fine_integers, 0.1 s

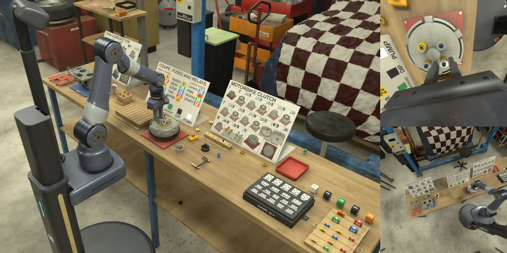R 464 13 115, 0 0 -100, -99 -15 0, 27. Base. Camera -565 -1216 1099, 60 58 -55, 70 -72 0
46429,1344,11461,-23863,20424,-92,2712,0,0,0

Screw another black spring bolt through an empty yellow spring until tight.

46418,1319,11512,-27961,14296,-80,2712,-8,-5,0
